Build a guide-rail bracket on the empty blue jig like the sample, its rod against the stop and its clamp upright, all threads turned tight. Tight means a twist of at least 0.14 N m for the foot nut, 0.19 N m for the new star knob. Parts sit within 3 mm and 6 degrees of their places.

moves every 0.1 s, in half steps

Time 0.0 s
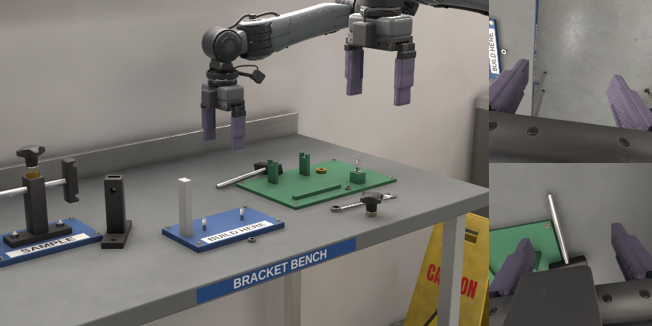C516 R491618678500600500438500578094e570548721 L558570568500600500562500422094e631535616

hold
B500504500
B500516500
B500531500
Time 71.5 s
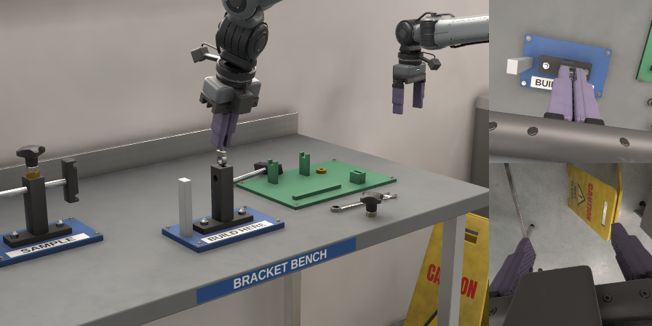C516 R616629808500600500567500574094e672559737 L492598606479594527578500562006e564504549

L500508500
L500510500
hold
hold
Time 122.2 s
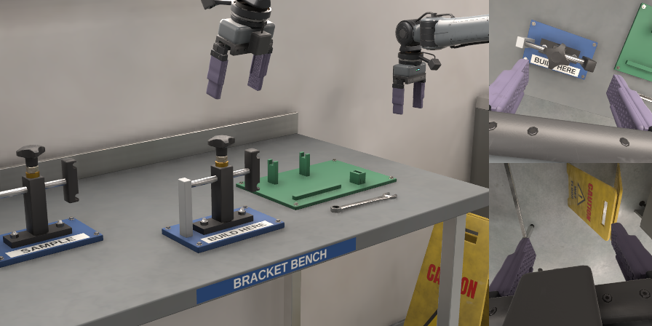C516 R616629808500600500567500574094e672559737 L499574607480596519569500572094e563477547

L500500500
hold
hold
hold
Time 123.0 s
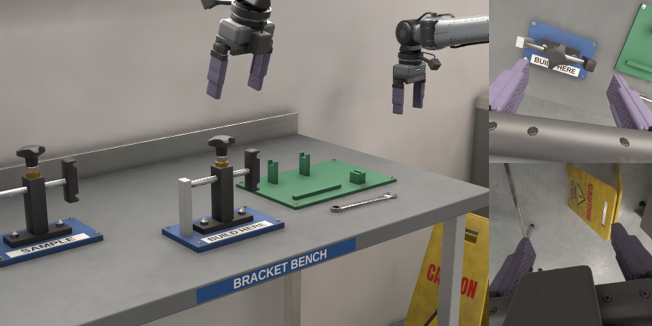C516 R616629808500600500567500574094e672559737 L499574607480596519569500572094e563477547

done
